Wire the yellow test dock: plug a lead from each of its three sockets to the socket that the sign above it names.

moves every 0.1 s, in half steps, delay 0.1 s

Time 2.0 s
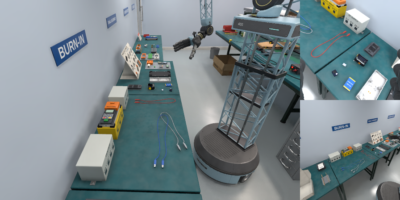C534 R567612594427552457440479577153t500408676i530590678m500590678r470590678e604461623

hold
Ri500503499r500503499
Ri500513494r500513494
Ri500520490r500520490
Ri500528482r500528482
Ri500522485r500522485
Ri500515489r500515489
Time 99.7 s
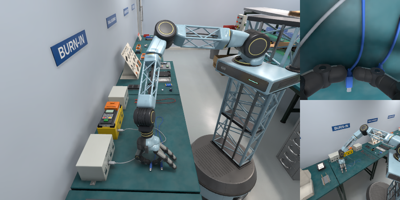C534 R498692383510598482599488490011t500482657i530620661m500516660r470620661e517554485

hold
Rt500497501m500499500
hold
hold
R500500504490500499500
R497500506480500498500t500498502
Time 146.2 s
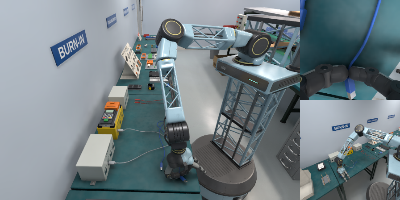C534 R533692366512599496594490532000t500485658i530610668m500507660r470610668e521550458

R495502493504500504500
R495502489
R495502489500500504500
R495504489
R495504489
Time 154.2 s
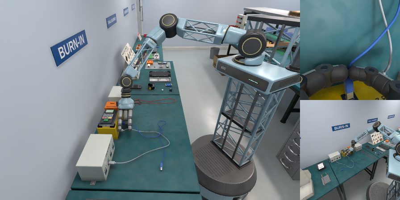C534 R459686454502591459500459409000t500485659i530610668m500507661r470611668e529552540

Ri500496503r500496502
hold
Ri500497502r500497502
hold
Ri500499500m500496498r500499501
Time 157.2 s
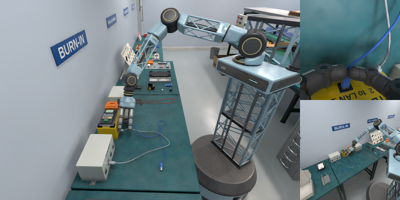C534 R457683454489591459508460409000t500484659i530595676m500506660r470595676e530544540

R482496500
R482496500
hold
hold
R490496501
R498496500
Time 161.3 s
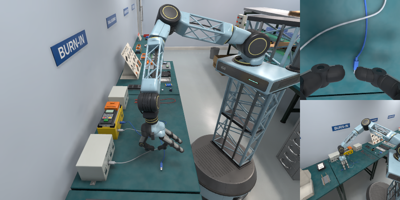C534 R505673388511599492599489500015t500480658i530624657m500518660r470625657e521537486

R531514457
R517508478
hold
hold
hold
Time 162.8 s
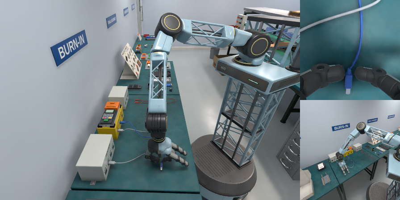C534 R511690386509599506600491495015t500480658i530624657m500518660r470625657e521544467

R500500500
hold
R500502500
R500504498
R500506498
hold
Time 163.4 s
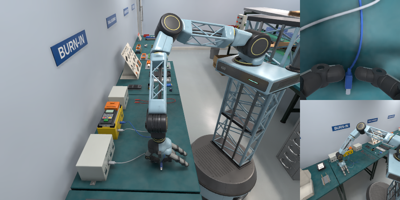C534 R511690385509599506600492496015t500480658i530624657m500518660r470625657e521545467

R500504500
R500504498
R500504498
hold
hold
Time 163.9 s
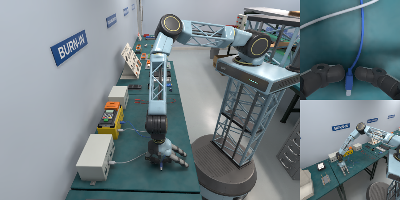C534 R511691385509599506600492496015t500480658i530624657m500518660r470625657e521545466

hold
Rt500502500m500498500
Rt500505500m500495500
hold
Rt500505500m500495500
Rt500504500m500495500
Rt500504500m500495500
Rt500504500m500495500
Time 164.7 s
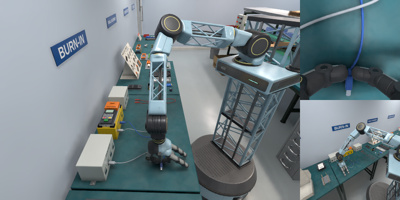C534 R511691385509599506600492496004t500485658i530624657m500512660r470625657e521545466

Rt500500499m500499500
Rt500501498i500497503m500496498r500497503
Rt500502498i500493506r500494505
Rr500493506
hold
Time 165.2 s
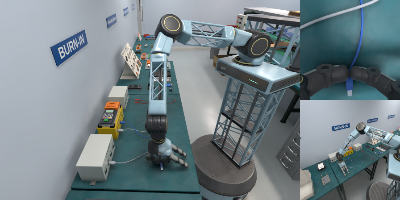C534 R511691385509599506600492496000t500486658i530622659m500509660r470623659e521545466

Ri500496503r500495504
Ri500495503r500496503
hold
Ri500495503r500497502
hold
Rr500497502
R498500500493502495500
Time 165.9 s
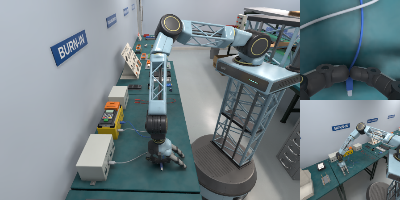C534 R511691385509599506600492496000t500486658i530611667m500509660r470614666e521545466

R496500500485502488500
R494500503482504484500e484542569
R496500502484502484500
R496502500487502488500
R494502497493502495500
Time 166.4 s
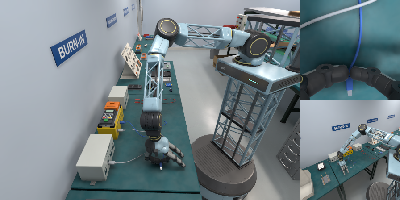C534 R510691385518598496598482495000t500486658i530611667m500509660r470612667e518552477

R493502495496502502500
R493502495
R493502495500500504500
R491502495500500504500
R493500493499500506500
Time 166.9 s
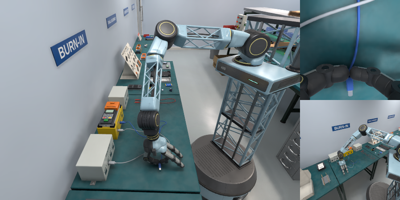C534 R509692384518598492598481495000t500487658i530611667m500509660r470612667e518554479

R493500495501500506500
R493500495501500506500
R490502497501500506500
R488502497
R490502497500500504500
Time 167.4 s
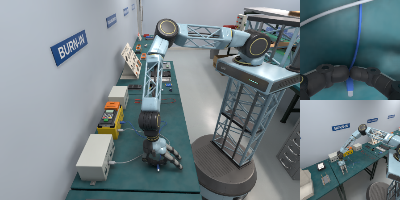C534 R507692383514599492599486495000t500487658i530611667m500509660r470612667e518552476

R494502497
hold
hold
R510488499
R524476499
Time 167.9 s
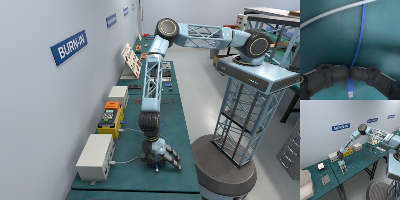C534 R505692382512599492599488495000t500487658i530611667m500509660r470612667e518551476

R543476497
R555484498
R561494497502500500500e505476489
R565496497504500504500e509468475
R567498498508500515500e521444440
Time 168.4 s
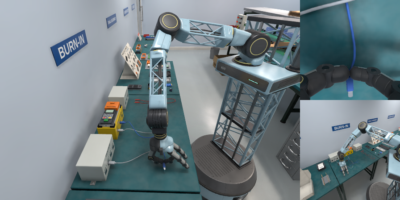C534 R516688382511599492599488495000t500487658i530611667m500509660r470612667e520544474

R567498496513500524500e538424400
R567500494515500530500e548428381
R563502495515500530500
R551506498511500523500
R536510498508500515500
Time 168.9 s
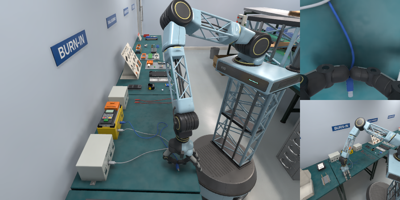C534 R532688381491600502599509494000t500487658i530611667m500509660r470612667e529528451

R520514500
R508514501
R500510500
R498508500
R498504500
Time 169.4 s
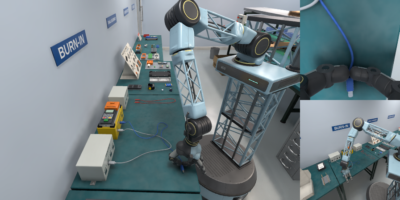C534 R537691381485599505599516495000t500487658i530611667m500509660r470612667e532528442

R498502500
R496502500500500498500
R496502502500500496500
R494498501497500490500
R496496502496500483500
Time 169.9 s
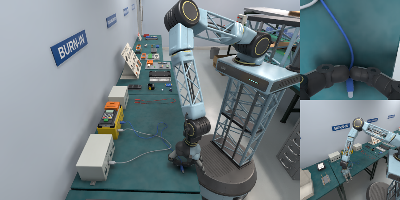C534 R536692381486599506599514495000t500487658i530611667m500509660r470612667e532529443

R494496501491500475500
R496498502486500468500
R494500501482500466500
R494500501484500468500
R496500500488500479500
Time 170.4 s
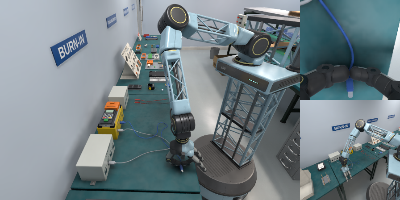C534 R536691381508600497600492495000t500487658i530611667m500509660r470612667e524536461

hold
hold
hold
hold
R504500500509500513500e513474459
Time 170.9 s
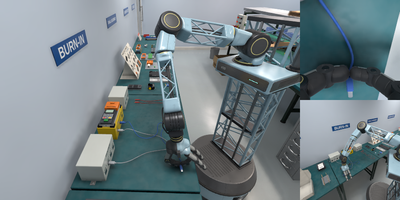C534 R535691381517598492598482496000t500487658i530611667m500509660r470612667e520543470

R508498499517500526500
R513496495520500535500
R512498497518500534500i500501500
R508500499514500532500
R506502499509500529500m500497499
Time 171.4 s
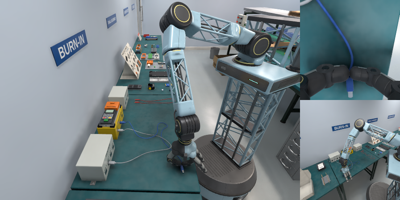C534 R537691381497600503600503495000t500487658i530611667m500509660r470612667e528531450

R502504496504500519500r500501499
R498504498
R492504497
R492504497i500501499
R493502495
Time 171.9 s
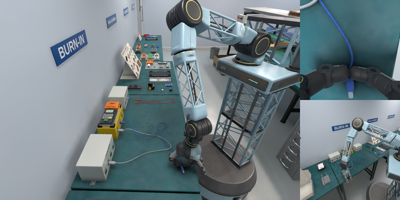C534 R536692380484599507599516495000t500487658i530612667m500509660r470612667e534527439

R491502495500500498500
hold
hold
hold
R500498500498500496500
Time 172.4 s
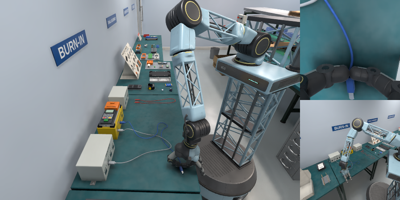C534 R535692380485599507599515495000t500487658i530613666m500509660r470613666e533528439

R498496500497500492500
R496494502494500483500i500499501r500499501
R496494502493498475500i500498501r500498501
R496496502492500469500
R496498502490500467500
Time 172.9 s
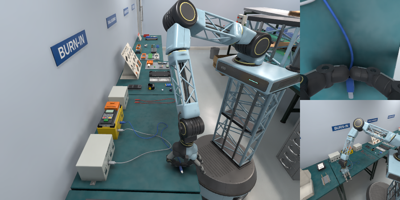C534 R535691380495600504600505495000t500487658i530612667m500509660r470612667e529530448

R496500502490500469500
R494500501491500473500
R494502499494502483500
R494504497
R496504496500500500500
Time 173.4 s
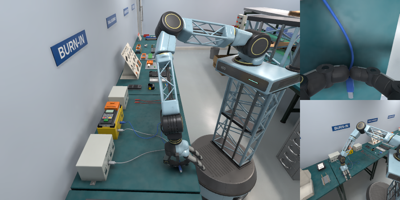C534 R534691380519598497598481495000t500487658i530611667m500509660r470610667e521543466

R493504495
R491502495502500504500e501502494
R490502497499500506500e503494490
R493500495499500506500e503492490
R493500495501500506500e503494490
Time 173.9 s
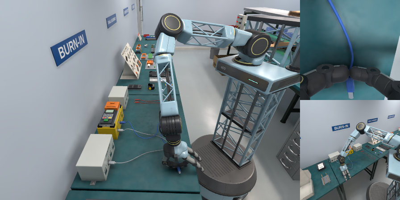C534 R532692378517598497598483495000t500487658i530611667m500509660r470610667e521544465

R493502495501500506500e503494488
R491502495501500508500e506488485
R491500495e506488485
R490502497499500506500e506490487
R492502497500500504500
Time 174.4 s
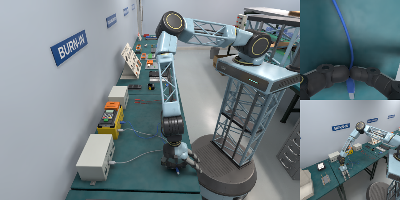C534 R530692377512599498599488495000t500487658i530611667m500509660r470610667e522542462

hold
hold
hold
R498502500500500498500
R494502497500500496500
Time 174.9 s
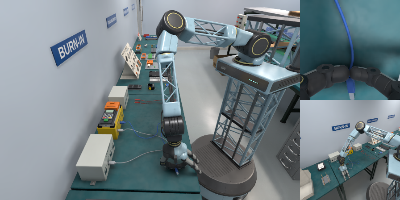C534 R529692377510599497599490495000t500487658i530611667m500509660r470610667e522541461

R490504497
R491504495
R491504495
R491504495500500502500
R489504495
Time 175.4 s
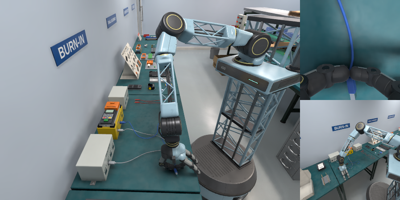C534 R527692376512599498599488495000t500487657i530611667m500509660r470610667e522543461

R491504495500500502500
R491504495
R491504495
hold
R496502498
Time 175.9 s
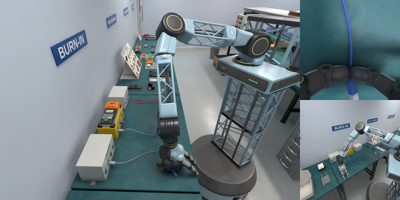C534 R525692375511599497599489495000t500487657i530611667m500509659r470610667e522544461

hold
hold
hold
R500494498i500499501m500497499r500499501
R500486500i500498502r500498502
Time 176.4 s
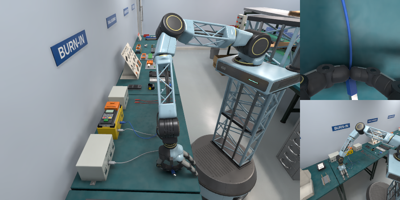C534 R524692375511599497599489495000t500487657i530611667m500509659r470610667e522544461

R500474500i500497502r500497502
R502466500i500499501r500499501
R500474500
R500490500i500501499r500502499
Ri500501499
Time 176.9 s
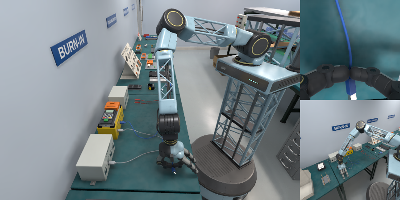C534 R524687375510599497599489495000t500487658i530609669m500509660r470609669e523539462

hold
R498496502
R485480504500504498500e498494514
R469462508500510496500e497490528
R460458514501520494500e496490538
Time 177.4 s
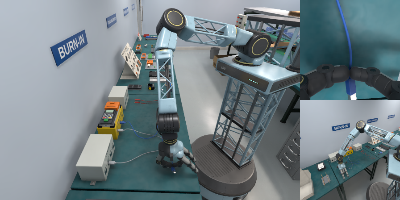C534 R523685375511599497599489495000t500487658i530610668m500509660r470610668e523539463

R458464513501530490500e494500538
R458472513501536488500e492508535
R460478512502536486500
R460484514499536488500i500499501m500496498r500499501
R458488515497536488500t500502499i500497502r500497501
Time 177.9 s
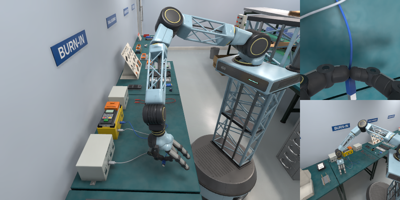C534 R513677378518598495593481470000t500487658i530610668m500509660r470610668e521539472

R456492517497536488500t500503499i500494503m500495498r500496502
R456496515497536488500t500503498i500493504r500496503
R458500513495536487500i500492504m500494497r500492504
R458502515495536489500t500504498i500493504r500492504
R456504517493536489500i500493504r500496502
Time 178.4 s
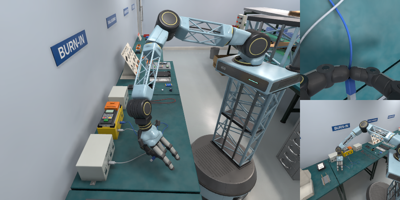C534 R503675381526595485576470443000t500487658i530603672m500508660r470605671e519543480

R458504515493536489500i500495503r500495502
R458504515493536489500
R458502517491536489500
R458502517491536491500e498526552
R458504517491536493500e498524548
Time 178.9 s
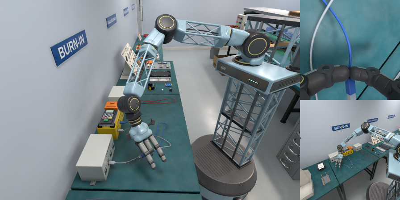C534 R492676385528591471551460424000t500487658i530596676m500508660r470596675e518548490

R460506516491536493500i500499500r500498501
R460504514489536493500
R460506516489536493500
R458512515489536493500
R452522515491534495500
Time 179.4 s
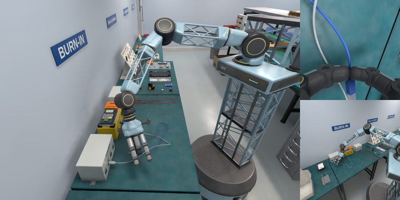C534 R481677389523587456522451416000t500487658i530595676m500508660r470595676e518554501

R446532514490528497500
R445540510494516499500
R445542506
R454530499t500503498i500501499m500495497r500501500
R464516500i500502499m500495498r500502499
